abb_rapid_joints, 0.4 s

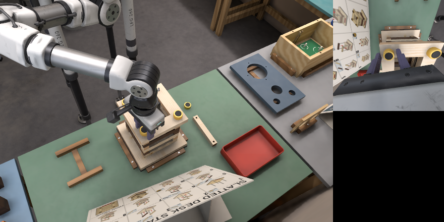R joints 70 109 -88 117 -72 84 125, 664 -73 207, 0 0 -100, -98 -19 0, 42. Torso joints 661. Base. Camera 980 -242 841, -45 34 -83, 53 84 6
MoveAbsJ [70.1,108.9,-87.7,116.5,-72.1,83.5,125.0], vmax, fine, tool0;
g_MoveTo 42.2;
Set_torso [661.4];
Set_base [0.0,0.0,0.0];

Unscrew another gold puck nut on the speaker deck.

MoveAbsJ [70.0,110.4,-88.5,116.3,-70.8,82.4,155.5], vmax, fine, tool0;
Set_torso [660.4];
Set_base [0.1,0.0,0.0];
